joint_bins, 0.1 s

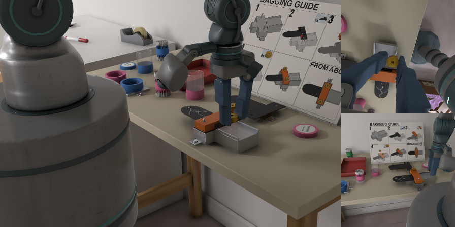R joints 24 35 134 1 11 -99, 378 -151 82, 0 0 -100, -96 27 0, 26. Torso joints 255. Camera -360 -749 514, 63 67 -40, 71 -70 -6

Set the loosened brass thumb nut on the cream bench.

132 131 125 121 128 171 43 128
